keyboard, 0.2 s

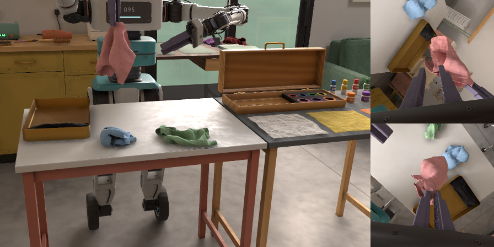R -256 206 1620, 0 100 0, -56 0 -83, 9. L -73 309 1679, -86 42 -29, -7 -66 -75, 28. Base. Camera 618, 1 35 94, 100 -3 0

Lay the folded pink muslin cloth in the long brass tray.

R> x3 L> a10 r3 w1 i6 q3 j4
